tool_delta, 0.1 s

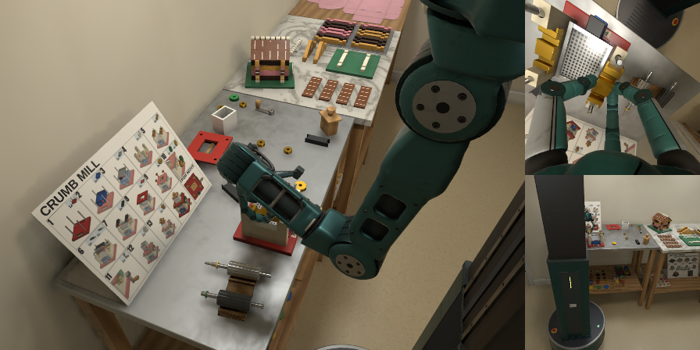R -2 716 610, 9 100 0, -34 3 -94, 15, tips 0 -34 152, 5 3 153, -6 4 153. Base. Camera 1700, 0 69 72, 100 0 0

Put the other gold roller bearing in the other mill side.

R498500500500500500504t500511497i481489487m517490487 B500500500
